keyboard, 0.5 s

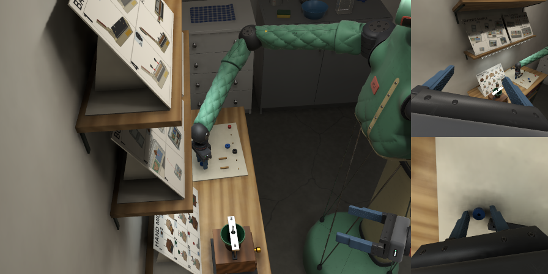R -91 1473 1256, 0 100 0, -52 0 86, 47. L 285 812 496, -87 16 47, 49 35 80, 110. Base. Camera 1495, -4 72 70, 100 5 0

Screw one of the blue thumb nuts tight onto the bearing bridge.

R> x47
